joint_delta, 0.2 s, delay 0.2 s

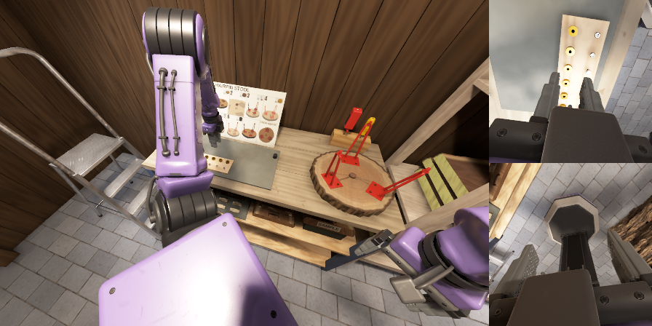R joints 139 27 65 119 104 87 -129, 356 -44 277, 0 0 -100, 0 -100 0, 94. L joints 159 29 -57 103 19 -50 -105, 283 627 152, 1 -1 -100, -79 -61 0, 29. Torso joints 792. Base. Head 58 49. Camera 91 66 665, 35 56 -75, 85 -53 0

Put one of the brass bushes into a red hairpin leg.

R500499500500500500500500 L451660408346569493466500 B500500500
